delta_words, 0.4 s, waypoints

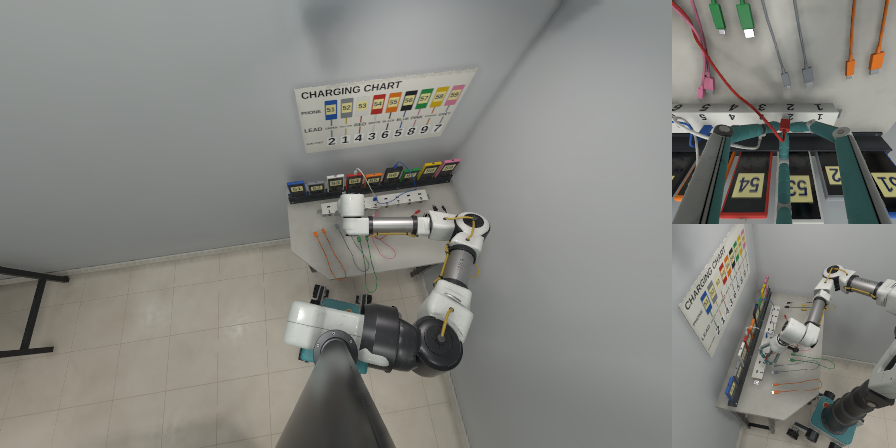R 33 1006 470, -6 92 40, -92 -20 32, 10, tips 0 -13 199, 11 10 199, -6 4 197. Base. Camera 1080, 0 93 36, 100 0 0

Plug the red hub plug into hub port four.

R up 8 away 12 tipnear 10 tipright 1 close 9t500505498i494493497m500500500 B500500500
